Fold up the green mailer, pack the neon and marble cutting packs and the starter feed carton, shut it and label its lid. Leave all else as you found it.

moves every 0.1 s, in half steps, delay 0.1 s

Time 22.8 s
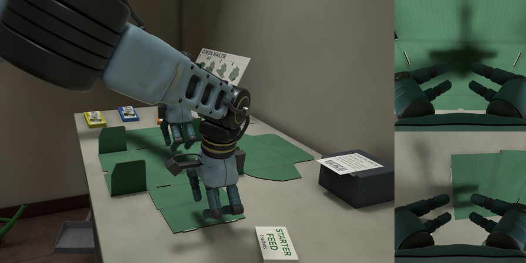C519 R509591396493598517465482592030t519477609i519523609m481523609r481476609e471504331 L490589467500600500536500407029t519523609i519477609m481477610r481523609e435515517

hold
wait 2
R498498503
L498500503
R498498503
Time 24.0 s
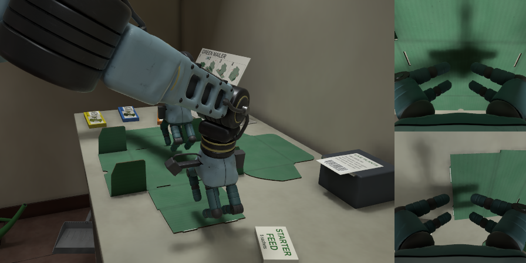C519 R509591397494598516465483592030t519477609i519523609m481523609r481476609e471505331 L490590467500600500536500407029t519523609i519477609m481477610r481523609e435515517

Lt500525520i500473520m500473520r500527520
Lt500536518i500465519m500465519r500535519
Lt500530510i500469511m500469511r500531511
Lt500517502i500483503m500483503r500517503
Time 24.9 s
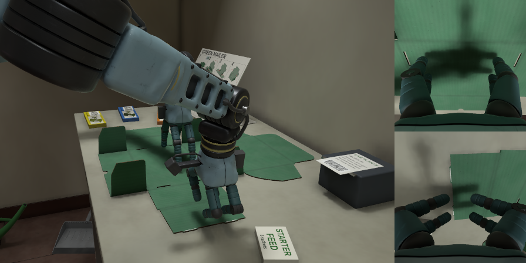C519 R509591397494598516465483592030t519477609i519523609m481523609r481476609e471505331 L490590467500600500535500407112t519566631i519434631m481434632r481566631e435515517

R497526505 L496532502
R496532507 L496532502
R496534507 L497524501500502500500
R497530505 L497518501
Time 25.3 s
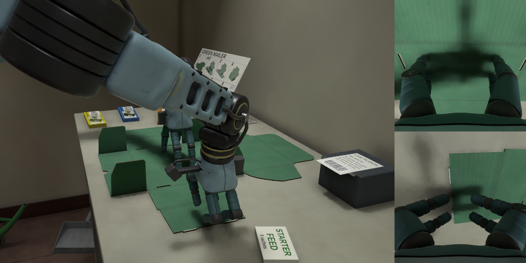C519 R508595397493598516465483592030t519477609i519523609m481523609r481476609e472506333 L490594468500600500536500407112t519566631i519433631m481433632r481567631e434517516

R494522513 L497518501i500501500m500501500r500499500
R490512525 Li500502500m500502500
R489500531
R490486525 Li500503501
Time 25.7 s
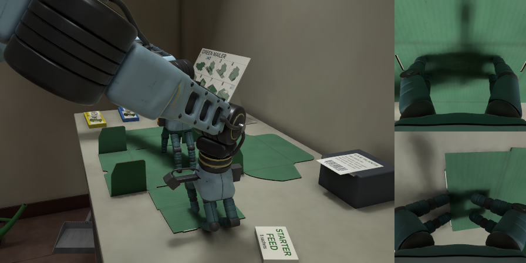C519 R508599399494598516465483592030t519477609i519523609m481523609r481477609e473509335 L490595467500600500535500406112t519566631i519432630m481432631r481567631e435517515

R493476522r500502500 Lm500504501
R494466520t500503499
R493458522t500504498r500505498 L496516502502500501500i500505502m500506502
R490452529t500505497e507482497 Lt500500499i500506502
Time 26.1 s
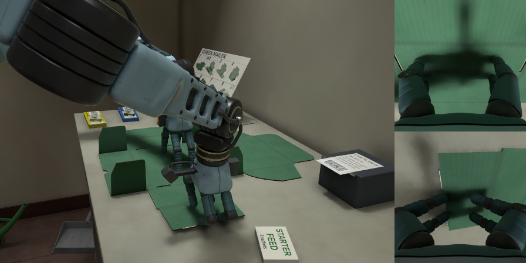C519 R507596401494599516466483592033t519473611i519523609m481523609r481473611e473508335 L490595467501600499535499406112t519566631i519431630m481431629r481566631e434517516

R487448537t500506497r500506497e511482502 Lm500507502
R483446549r500507497 Li500507503m500507503
R479452556t500507497r500507496 Li500508503m500508503
R480464559r500507496
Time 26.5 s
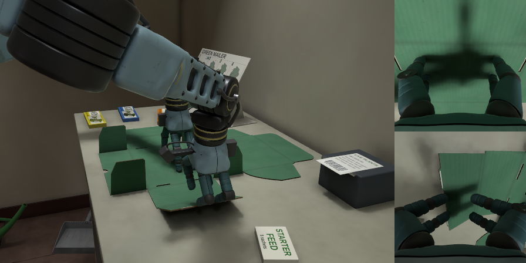C519 R506587404494599515466484593032t519474610i519523609m481523609r481474610e474505334 L490595468501600500535499406112t519566630i519431630m481432629r481566631e434518516

R485478540t500506498r500507497 Li500508504m500508504
R497492508t500505499 Lt500501501i500509504m500509504
R510510471504500501500t500504500r500505500
R522532443508500503500r500503500 Lr500500501
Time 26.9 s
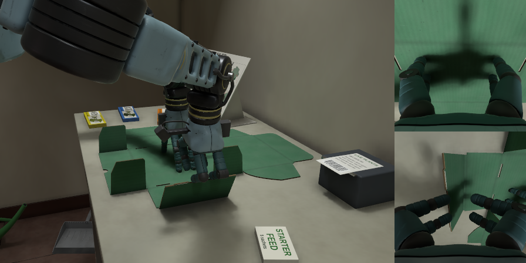C519 R503581410494599515465484592028t519479607i519523609m481523609r481479607e476504336 L490595468501600500535500406112t519566630i519432630m481432630r481566631e435518516

R525554435511500502500t500500501r500500501 Li500509503m500509503
R520578446511500502500t500496502r500496502 Lr500499501
R507578478511500502500 Lt500499500i500509503m500509503
R491554523509500504500t500497501r500496502
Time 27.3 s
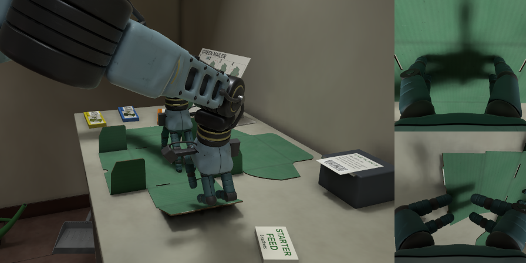C519 R507589401492598520466479591027t519480608i519523609m481523609r481481608e472505332 L490594468501600500535500406112t519567631i519433631m481434631r481567631e434517516

R479516556512500503500r500498501
R473478571514500505500 Lt500498500i500509503r500498500
R473450571512500503500e512492511 Lr500498501
R474436570509500504500 Li500510503m500509504
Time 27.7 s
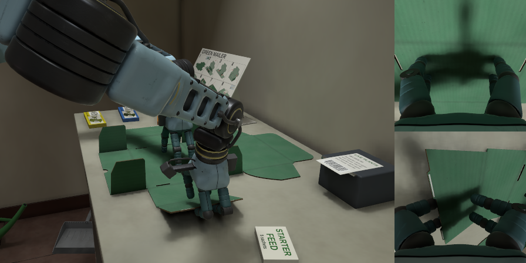C519 R505594407490596526466472590029t519477609i519523609m481523609r481477609e473509335 L490595468500600500535500406112t519567631i519433631m481433631r481567631e435517516

R476430568503500502500 L498516496t499498501r500498501
R473430569500500500500 Lm500510504
R472434573494500498500
R470440579491500496500 Lt500499501
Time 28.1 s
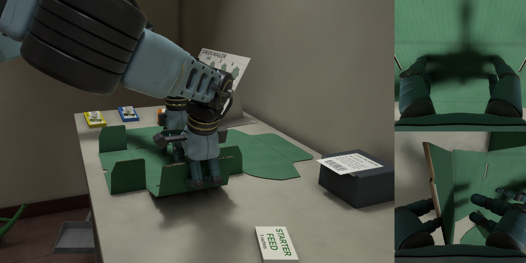C519 R500583419489595529467469589030t519477609i519523609m481523609r481476610e475507337 L490594468500600500535500406112t518566631i519434631m481433631r481566631e435517516

R472452577489500498500r500501499
R474466567491500496500 Lt500499501m500511503
R486482539494500498500
R500498500 Lm500511503
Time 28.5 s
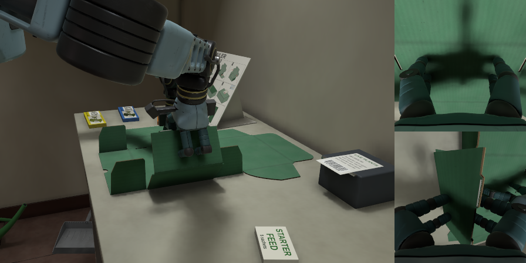C519 R496574431491597524466474591030t519477609i519523609m481523609r481477609e480506345 L490594468500600500535500406112t518566631i519434631m481433631r481566631e435517516

R516510455502500501500 Li500509503m500511503
R529522418
R537512399500500500500e469476435 Lm500511504
R538488398494500498500r500500501
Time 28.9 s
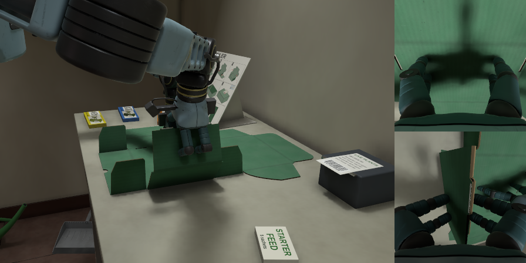C519 R497575427491597524466475591030t519477609i519523609m481523609r481477608e479506343 L490594468501600500535500406112t518567631i519435631m481434631r481566631e435517516

R532462418491500496500 L498506496
R519448450486500495500 L498488496t501498501i500508504
R509452477488500497500 L497478498i500508503r500498500
R503468492 L497480498i500505502
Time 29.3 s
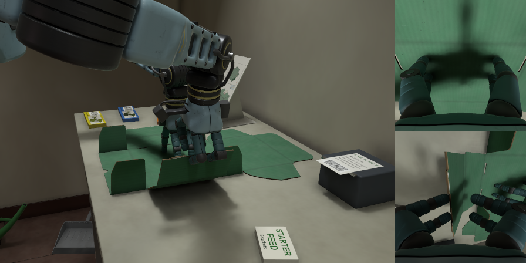C519 R503571412493598520466479591030t519477609i519523609m481523609r481477609e475501334 L490594468500600500535500406112t519566632i519437632m481437632r481566631e435517516

R497484498 Lt500501499i500499499m500499499r500500499
Li500494498m500493498r500502500
R497498501498500499500 Li500493497m500491497
Lr500501500
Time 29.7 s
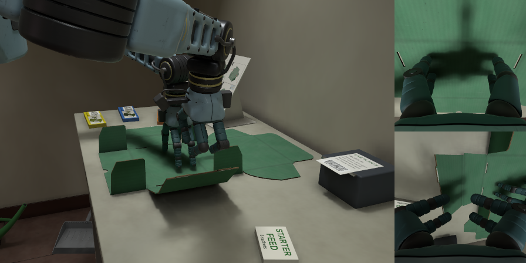C519 R503567411494598517466482592030t519477609i519523609m481523609r481477609e475499333 L490592467500600500535500406110t519565631i519439633m481441633r481565631e435516517

hold
R498498503t500496502i500503502m500503502r500497502 Lt500494500i500505500m500504499r500494500
R490490515 L497498501t500488500i500512500m500511500r500488500
R480480530t500497501r500497501 Lt500488500i500512500m500511500r500488500
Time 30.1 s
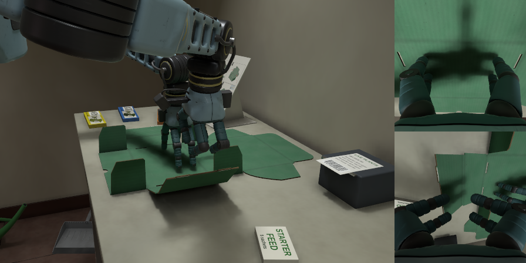C519 R503567411494598516465483592031t519476610i519524609m481524609r481477610e475499334 L490592467500600500535500406112t519564631i519436631m481436631r481565631e435516517

R453474541496500495500 Lt500489500i500511500m500511500r500489500
R425472546494500491500i500501500m500501500 Lt500489500i500510500m500510500r500489500
R399478542491502484500 Lt500495500i500510500m500510500r500490500
R380484537491502482500 Lt500496500i500503500m500503500r500496500
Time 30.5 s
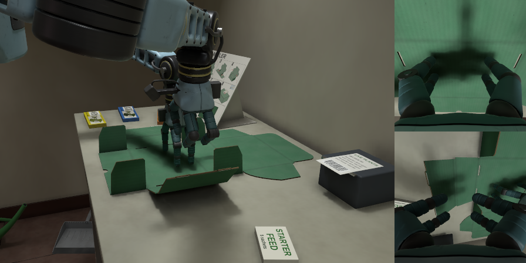C519 R497564417496599515465485593036t519474611i519526611m481526611r481474611e477499336 L490591467500600500535500406083t519549631i519450632m481449632r481550632e435516517

R372490532489502480500 Lt500497500i500503500m500503500r500496500
R374498528488500482500e527520557 Lt499500500i500501500m500500499r500499500
R394524525490500483500e524530560 L499498502t500494500i500511500m500511500r500489500
R420550518492500487500e516538555 Lt500498500i500502500m500503500r500498500
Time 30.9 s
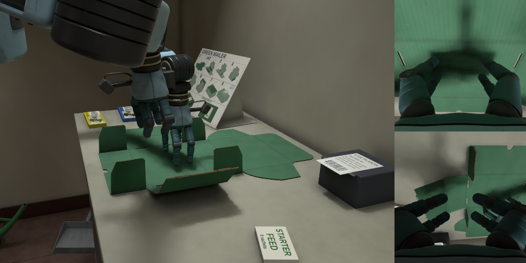C519 R478562422508599508465495594036t519474611i519526611m481526611r481474611e480502342 L490591467500600500535500406073t519545631i519455632m481454632r481545632e435516517

R451562512 Lt500493500i500509500m500509500r500491500
R475556505 Lt500501500i500497500m500498500r500503500
R490536500 Li500497499
R496518499 Lr500505499
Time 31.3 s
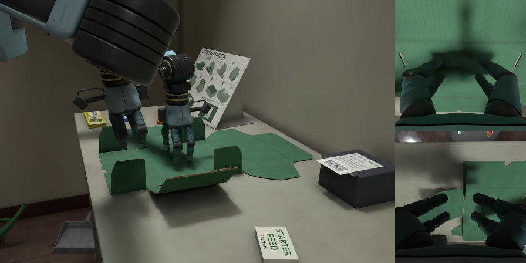C519 R468570425513599505465500594037t519474611i519526611m481526611r481474611e482508349 L490591468500600500535500406062t519540631i519462632m481461632r481538632e435516517

L497500501
Li500499500
hold
hold
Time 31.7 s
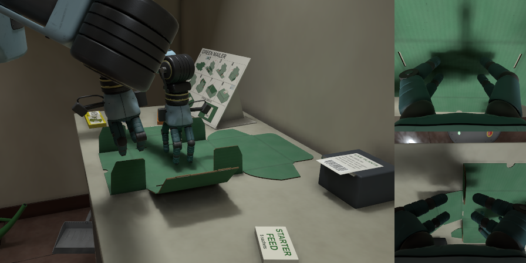C519 R467573425513599505465500594037t519474611i519526611m481526611r481474611e481509349 L490591468500600500535500406069t519542631i519457631m481458632r481543631e435516517

R498518503 L497508508
R497536508 L495518514500502500500
R495550511500502500500 L497526512
R495550511 L497526508
R494534508 L498518503
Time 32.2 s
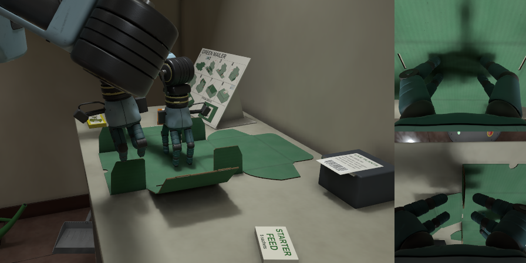C519 R467577425513599505465500594037t519474611i519526611m481526611r481474611e481511351 L490594469500600500534500406069t519542631i519457631m481458632r481543631e434517517

R498518503 Lt500501500m500499500
hold
hold
hold
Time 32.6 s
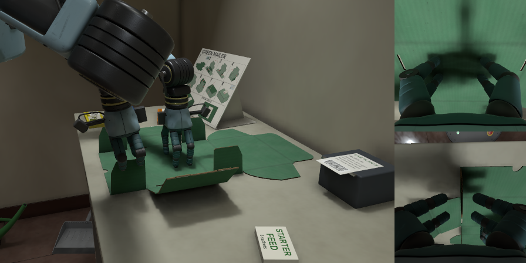C519 R467582426513599505466500594037t519474611i519526611m481526611r481474611e480513352 L490594469500600500534500406069t519543631i519457631m481458631r481543631e434517517

hold
Lm500498500
Lr500500501
R503500502
Lm500498501
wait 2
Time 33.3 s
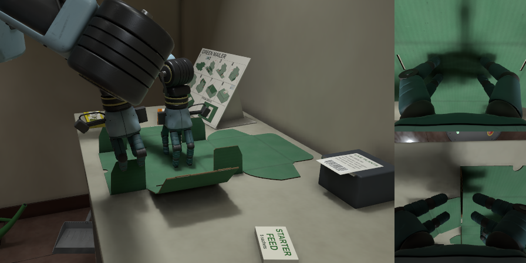C519 R467582426513599505466500594037t519474611i519526611m481526611r481474611e480513352 L490594469500600500534500406069t519543631i519457631m481458631r481543631e434517517

hold
Rt500507508i500495504 Lt500502501
Lm500497501
Rt500507507i500495504 Lt500502500
Rt500508506i500495503 Li500500501
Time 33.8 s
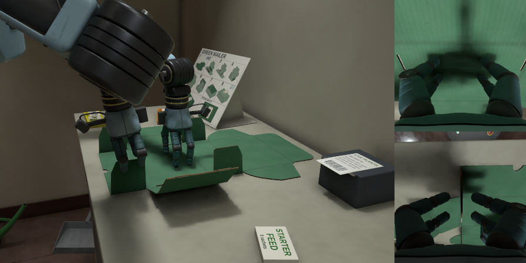C519 R467582426513599505466500594029t519478617i519524614m481526611r481474611e480513352 L490594469500600500534500406069t519543631i519457631m481458631r481543631e434517517

Rt500508506i500494503
Rt500509505i500494503
Rt500509504i500494503
Rt500509504i500494503
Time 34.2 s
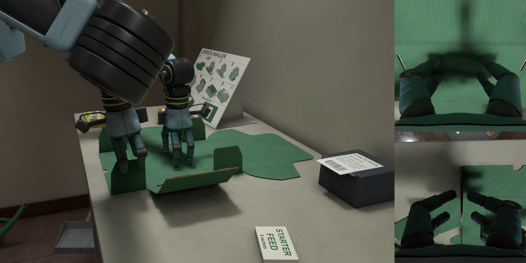C519 R467582426513599505466500594014t519487624i519518617m481526611r481474611e480513352 L490594469500600500534500406070t519543631i519457631m481457631r481543631e434517517

Rt500504505i500494502
Rt500500503i500494502 Lm500496500
Rt500499502i500494502
Ri500494502
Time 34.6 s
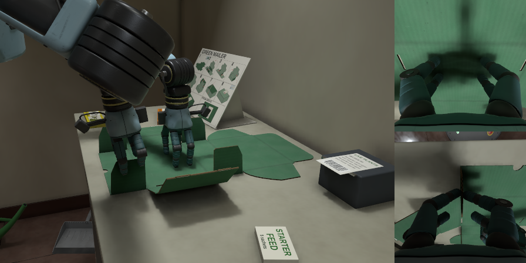C519 R467582426513599505466500594001t519494630i519511620m481526611r481474611e480513352 L490594469500600500534500406070t519543631i519457631m481458631r481543631e434517517

Rt500500501i500494501
Ri500493501
Rt500503499i500493501
Rt500506498i500493501 Li500501500
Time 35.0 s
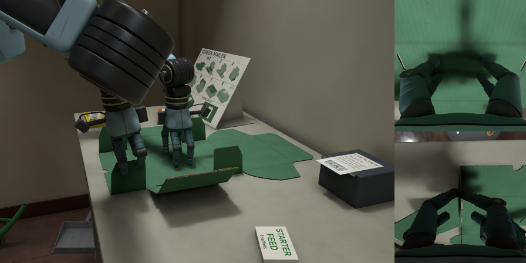C519 R467582426513599505466500594000t519491632i519506623m481526611r481474611e480513352 L490594469500600500534500406070t519543631i519457631m481457631r481543631e434517517

Rt500508496i500493501
hold
R502500501
R509494504t500504498i500488495
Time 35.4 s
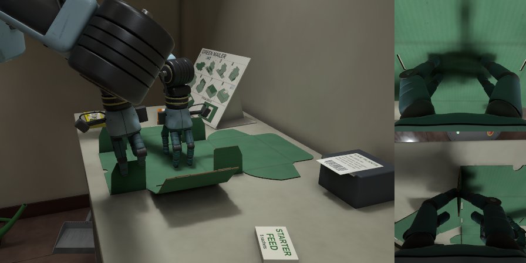C519 R467582426513599505466500594000t519491631i519505627m481526611r481474611e481513352 L490594469500600500534500406070t519543631i519457631m481457631r481543631e434517517

R520488509t500506497i500487493 Lm500496500
R531482514t500509496i500486492 Lm500495500
R539480517t500513494i500486491 Lt500501500
R550480519t500517492
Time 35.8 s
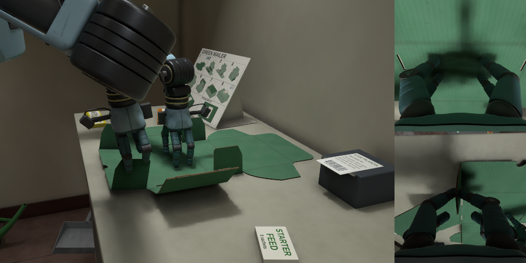C519 R470580427513599505466500594000t519489632i519503627m481526611r481474611e481512352 L490594469500600500534500406070t519543631i519457631m481457631r481543631e434517517

R557484522t499519491
R562490526 Li500501500
R564498527
R565508525
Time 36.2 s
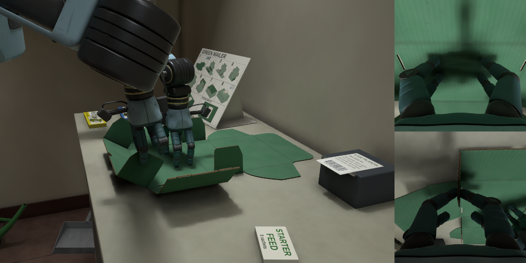C519 R479577431512599504466500594000t519492631i519505627m481526611r481474611e483510354 L490594469500600500535500406071t519544631i519457631m481457631r481543631e434517517

R564518524e508494520
R559526523
R554532520 L496512502t499500500
R546536517 L495496504t500499500
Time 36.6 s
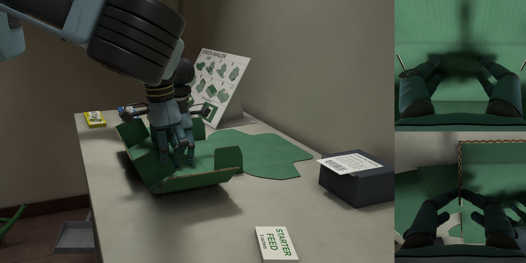C519 R489580434512599504466500594000t519493630i519506627m481526611r481474611e484509357 L490594469500600500535500406071t519544631i519457631m481457631r481543631e434517517

R537534513 L496472507
R522524510 L497438515
L499406523m500502500
L504394541i500499500m500503500
